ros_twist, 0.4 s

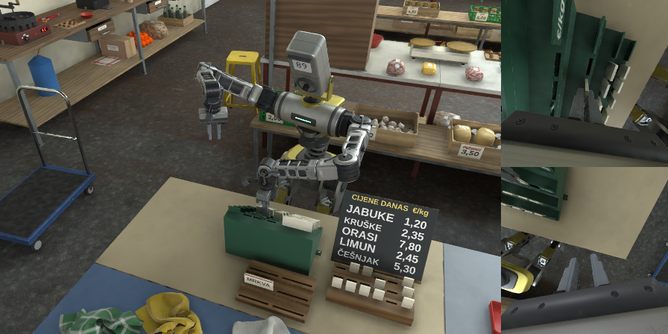R 371 -269 374, 1 0 -100, 69 -73 1, 24. L 422 22 156, 0 0 -100, -97 -24 0, 5. Base. Camera 1429 650 1235, -66 -46 -59, -57 82 0

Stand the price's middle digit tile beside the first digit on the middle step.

right_twist: {linear: {x: 0.000, y: 0.000, z: 0.000}, angular: {x: 0.00, y: 0.00, z: 0.00}}
right_gripper: {position: 0.024}
left_twist: {linear: {x: 0.000, y: 0.000, z: -0.021}, angular: {x: 0.00, y: 0.00, z: 0.00}}
left_gripper: {position: 0.024}
cmd_vel: {linear: {x: 0.000, y: 0.000}, angular: {z: 0.000}}
